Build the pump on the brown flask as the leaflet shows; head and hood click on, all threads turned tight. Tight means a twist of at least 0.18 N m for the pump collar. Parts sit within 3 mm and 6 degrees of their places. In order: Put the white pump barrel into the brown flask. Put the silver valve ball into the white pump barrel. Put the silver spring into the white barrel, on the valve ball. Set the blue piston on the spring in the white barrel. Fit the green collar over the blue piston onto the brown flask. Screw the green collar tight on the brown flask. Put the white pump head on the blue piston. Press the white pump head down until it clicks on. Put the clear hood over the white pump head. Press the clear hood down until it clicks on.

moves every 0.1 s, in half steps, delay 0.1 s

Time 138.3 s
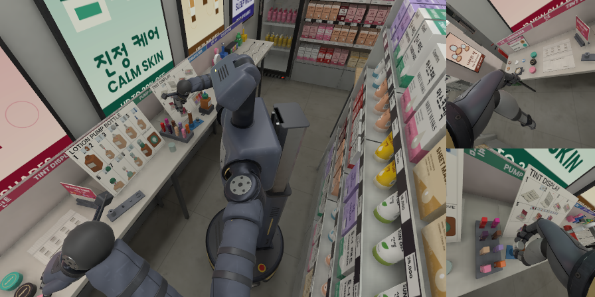C547 R432688503500600499449501586014t515531624i524560625m506560625r490543556l478542551e513651525 L417642281500600500600500508096t515512623i521394624m504394625r487393622l472396602e495643250

R550496595502480501500e601544459
R549496597502484501500e586532459
R549494597502486501500e565524462
R550492595501486498500e554516469
R548490595501486498500e539510476
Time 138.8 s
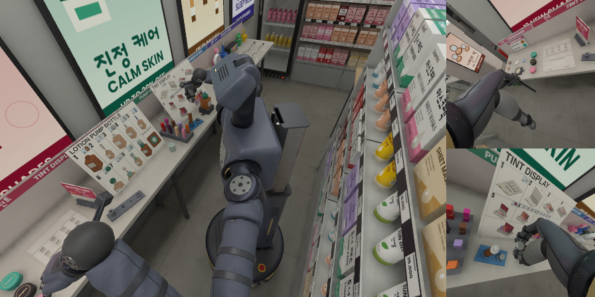C547 R446687529500600499436501577014t515530624i524560625m506560625r490543556l478542551e539662514 L417642281500600500600500508096t515512623i521394624m504394625r487393622l472396602e495643250

R545488596500486500500e530506481
R546488594502486501500e520506486
R544492587502484501500e512504492
R538500576500486500500e506502496
R526514550501492498500
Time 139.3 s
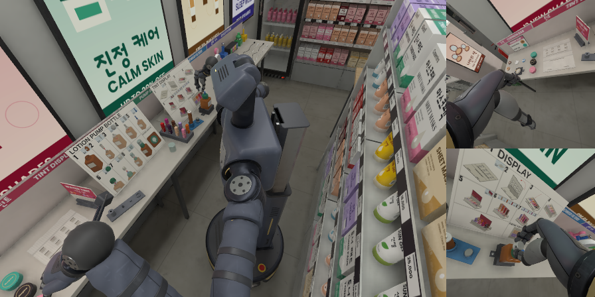C547 R458684554500600499426501567014t515530624i524560625m506560625r490543556l478542551e546664510 L417642281500600500600500508096t515512623i521394624m504394625r487393622l472396602e495643250

R511522521
R502516505
R500504500502500501500
hold
hold
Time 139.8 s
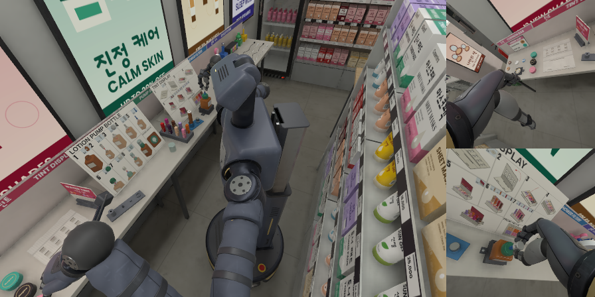C547 R462687561501600500423501564014t515531624i524560625m506560625r490543556l478542551e547664509 L417642281500600500600500508096t515512623i521394624m504394625r487393622l472396602e495643250

hold
R498508499t502520493i498490496m500489495
R497516497497500501500t503524492i497488496m500488494
R497516497t503524491m500487494
R500512500
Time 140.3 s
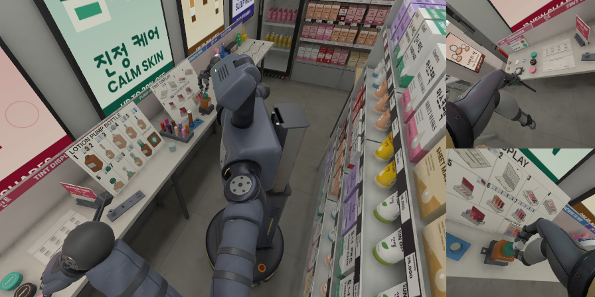C547 R461689560500600499423501564014t515531624i524560625m507559625r490543556l478542551e547664509 L417642281500600500600500508096t515512623i521394624m504394625r487393622l472396602e495643250

R501512503i498487495
R501512503
R501516503e509488499
R500518504e511482500
R500516504
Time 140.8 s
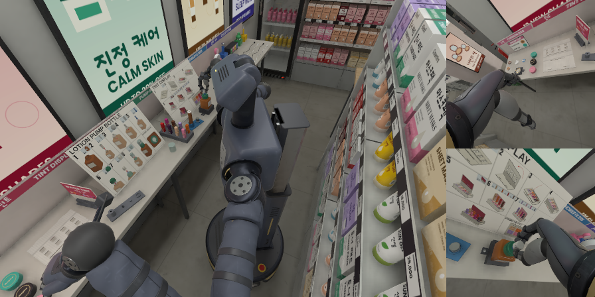C547 R461692561500600499423500564013t515531624i524559625m507559625r490543556l478542551e548664508 L417642281500600500600500508096t515512623i521394624m504394625r487393622l472396602e495643250

hold
hold
Rt501513496i499494498m499494497
Rt500501500i500500501m500501500
R501512503500502500500t500499500i500502500m500502500
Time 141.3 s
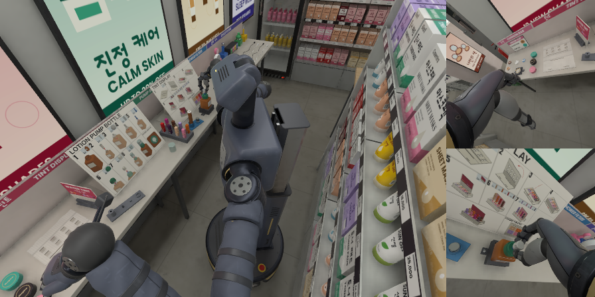C547 R461692561500600499423500564014t515530624i524559625m507558624r490543556l478542551e548662509 L417642281500600500600500508096t515512623i521394624m504394625r487393622l472396602e495643250

R501506503t500498500i500503500m501503501
R500486500t500497499i500503499m500504500
R501466498501500498500t500493500i500509500m500509500r500499502l500499501
R501460498501498498500i500509500m499509500r500497503l501498505
R497466501r500498506l500499504e490492509
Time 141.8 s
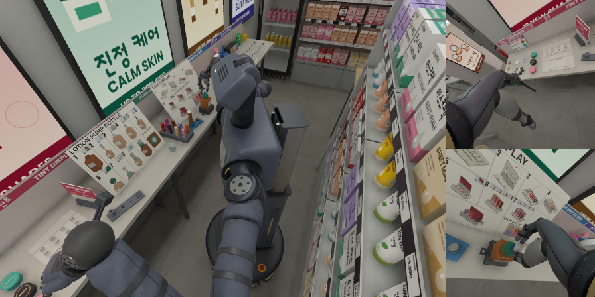C547 R462689561501600499424501565027t515524624i524567625m507566625r490542557l478541551e548661509 L417642281500600500600500508096t515512623i521394624m504394625r487393622l472396602e495643250

R486480508r500499504l501498504
R477492515l501499504
R477500517r500500502l501499504
R480502514r500500502
R488506508t500501500r500500502
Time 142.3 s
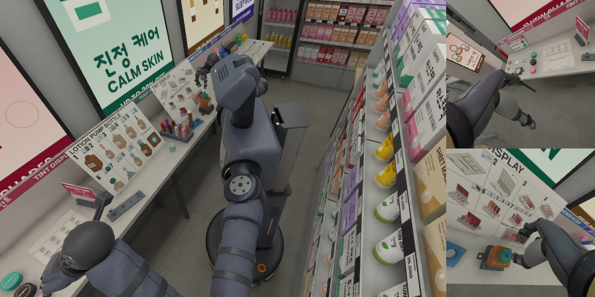C547 R457685564501600499423501564034t515522624i524571625m507571625r490540562l479539558e544659512 L416642281500600500600500508096t515512623i521394624m504394625r487393622l472396602e495643250

R497510503r500500502
R501514503r500500502l500500501
R503518503r500500502
R502520505e501510496
R502520507e499510497
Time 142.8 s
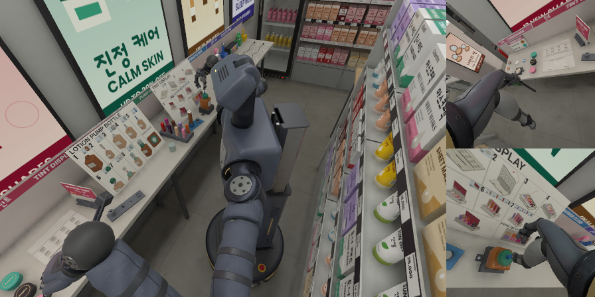C547 R457689565501600499423501564033t515523624i524571625m507571625r490540565l479539560e543658513 L417642281500600500600500508096t515512623i521394624m504394625r487393622l472396602e495643250

R500520504e501510496
R500516504
R503516503
R500516504t500499501
hold
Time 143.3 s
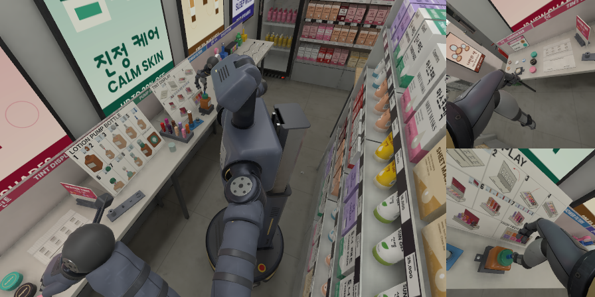C547 R457691566500600499423501564033t515523624i524571625m507571625r490540566l479539560e543660513 L417642280500600500600500508096t515512623i521394624m504394625r487393622l472396602e495643250

hold
hold
hold
hold
hold
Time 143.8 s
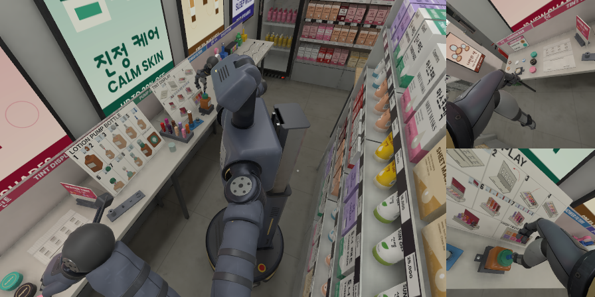C547 R457691566501600499423501564034t515522624i524571625m507571625r490540566l479539560e543660513 L417642281500600500600500508096t515512623i521394624m504394625r487393622l472396602e495643250

hold
hold
Rt501499501
R501514503
R501506498
R500494494
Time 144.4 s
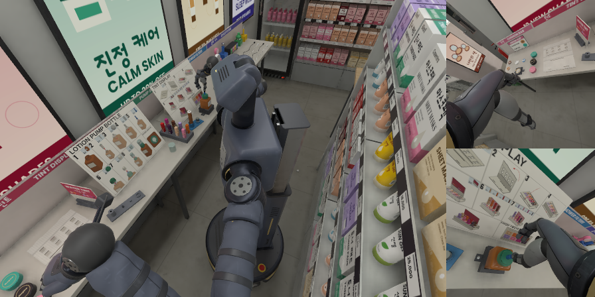C547 R457690566501600499423501564033t515523625i524571625m507571625r490540566l479539560e543660513 L417642281500600500600500508096t515512623i521394624m504394625r487393622l472396602e495643250

R500476496
R501458498502504501500
R503448503502516501500t500501499e491490507
R504444508502528501500e488490508
R505442510500536500500e484478513
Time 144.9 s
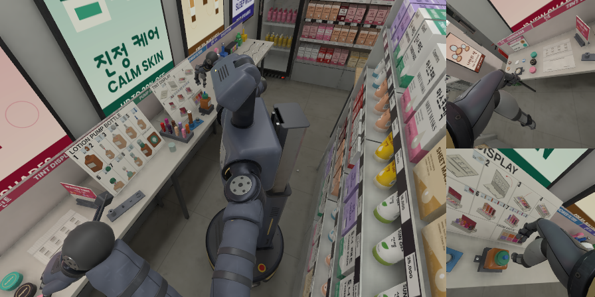C547 R457682566501600500429501570034t516522625i524571625m507571625r490540566l479539560e543657514 L417642281500600500600500508096t515512623i521394624m504394625r487393622l472396602e495643250

R510442514500538500500e484476513
R515444516500538500500e482480513
R522446517500538500500t499497500i499503500m500504500e483482511
R528452517501536498500
R532458518501536498500
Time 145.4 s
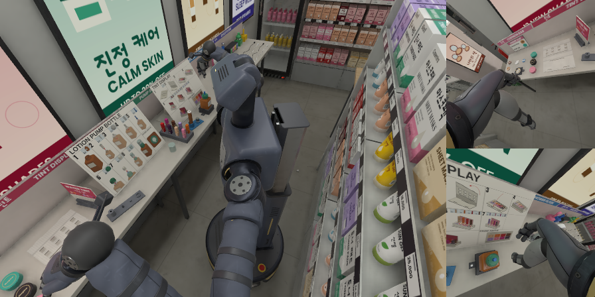C547 R461666570500600500457500590036t515521624i524573625m507573625r490540566l479539560e538653517 L417642281500600500600500508096t515512623i521394624m504394625r487393622l472396602e495643250

R537464520500538500500i500501500
R544466521500538500500e494490504
R547468522501538498500
R547470522501536498500
R545474521500534500500e506472500
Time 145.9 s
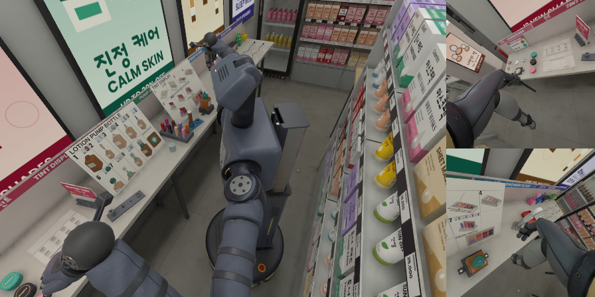C547 R472657575501600500491500600040t515520624i523574625m507575625r490540566l479539560e537649518 L417642281500600500600500508096t515512623i521394624m504394625r487393622l472396602e495643250

R541478517500528500500e510468497 Le498498499
R528484510501520498500e510470497
R514490507501512498500e505482498
R507496505e503494499
hold
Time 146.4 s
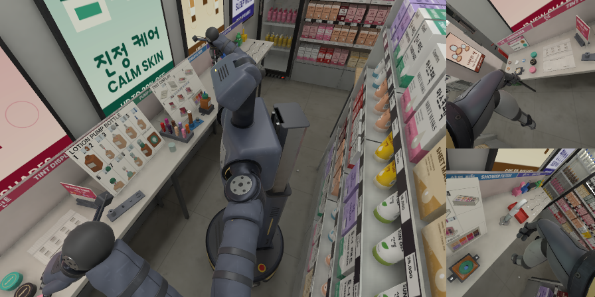C547 R480652578501600500510500599040t515520624i523574625m507575625r490540566l479539560e539642518 L417642281500600500600500508096t515512623i521394624m504394625r487393622l472396602e495642250

R500502500500500500500
hold
hold
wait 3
L493500502501498503500
L483500506502494505500
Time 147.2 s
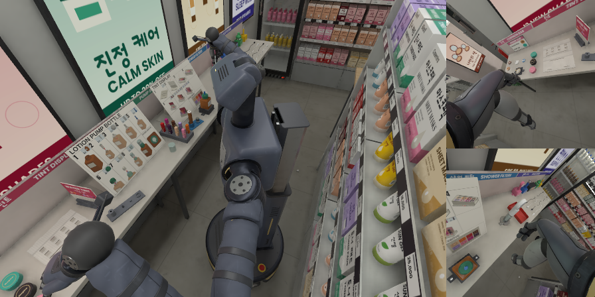C547 R480653578501600500510500599040t515520624i523574625m507575625r490540566l479539560e539642518 L416642281500600500600500508096t515512623i521394624m504394625r487393622l472396602e495642250

L467500513503488510500
L454498521503482516500e474496505
L441496527503478520500e473490505
R500500500 L432490532505478527500e467488509
L426482539505478534500e462488509
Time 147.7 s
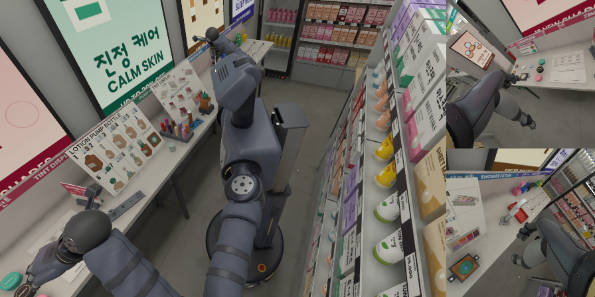C547 R480653578501600500510500599040t515520624i523574625m507575625r490540566l479539560e539642518 L404641286486599502596513523096t515512623i521394624m504394625r487393622l472396602e490642251

Re500500500 L423474546505478538500e464482512
L425468551505482543500e465476515
L430460557506486547500e470472512
Re503496499 L436454564505492551500e469470514
L446448570505500551500e473462516
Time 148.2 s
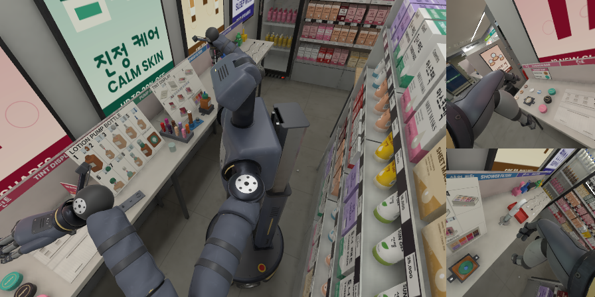C547 R480653578501600500510500599040t515520624i523574625m507575625r490540566l479539560e539643518 L383632300450587502580545539096t515512623i521394624m504394625r487393622l472396602e480637255

L456448578505506551500e475458516
L468450580505512549500e479460516
L479456584504520542500e484460515
L488464583503524537500e487456517
L498472580503526531500e489458517
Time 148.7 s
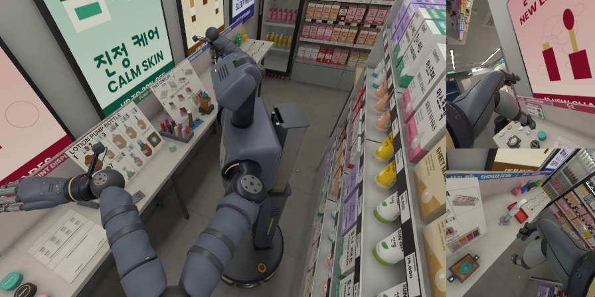C547 R480653578501600500510500599040t515520624i523574625m507575625r490540566l479539560e539642517 L373618322420558512558574534096t515512623i521394624m504394625r487393622l472396602e473626259

L504480574502526524500e493464514
L509488563499524519500e495468513
L509494550499520515500e498470510
L509500540498518510500e501474509
L507502528498514506500e500486506
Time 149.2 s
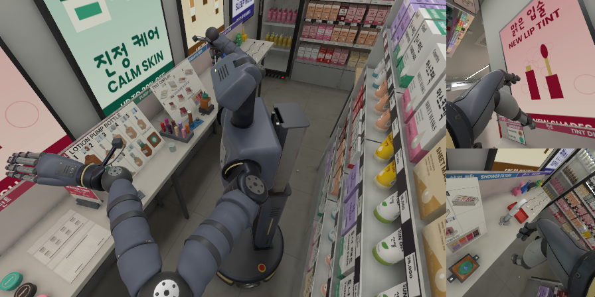C547 R480653578501600500510500599040t515520624i523574625m507575625r490540566l479539560e539642517 L374613340414542531549584523096t515512623i521394624m504394625r487393622l472396602e472616263

L504500517e501490503
hold
L502500501
L501500498500500500500
hold
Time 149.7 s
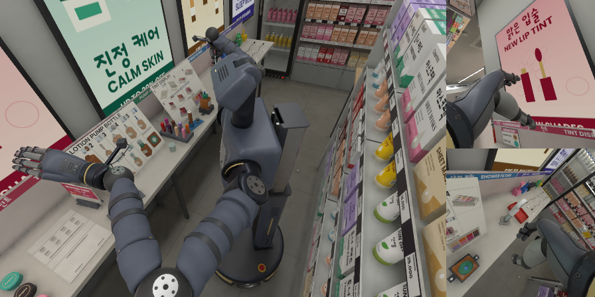C547 R480653578501600500510500599040t515520624i523574625m507575625r490540566l479539560e539642518 L375614343415541534549585520096t515512623i521394624m504394625r487393622l472396602e472613264

hold
L500500500e493524495
Le486548491
Le485558490
Le486558493
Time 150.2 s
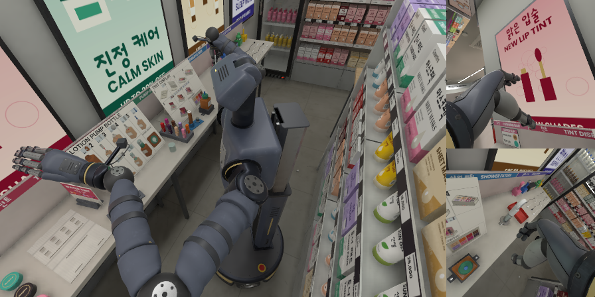C547 R480653578501600500510500599040t515520624i523574625m507575625r490540566l479539560e539642518 L375614343415541534549585520096t515512623i521394624m504394625r487393622l472396602e470618263

Le484560498
L500500500e483564500
Le484558503
Le483560506
Re500496500 Le484562509
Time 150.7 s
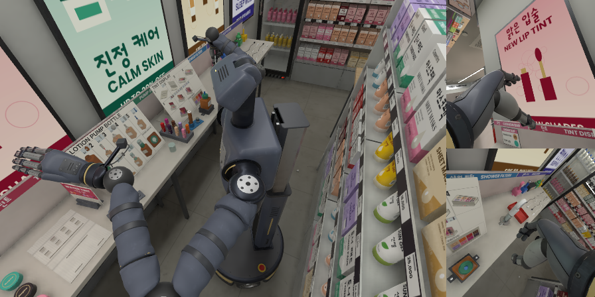C547 R480653578501600500510500599040t515520624i523574625m507575625r490540566l479539560e539642518 L375614343415541534549585520096t515512623i521394624m504394625r487393622l472396602e466634262

Le482564513
Le480568518
Le481566523
Le482568525
Le479570535
